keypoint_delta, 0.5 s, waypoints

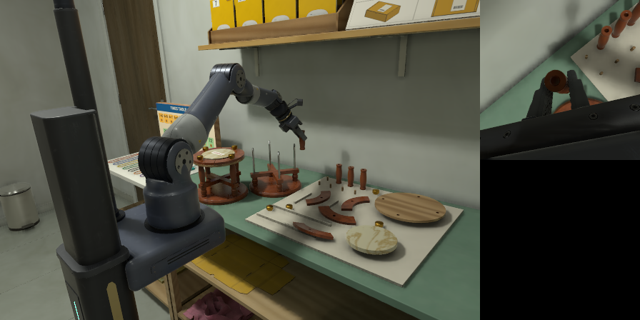R 245 376 1437, 58 79 22, 34 1 -94, 23. Base. Camera 583, -2 31 95, 100 7 0

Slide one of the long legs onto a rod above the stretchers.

R355453566523501430494500470 B500500500
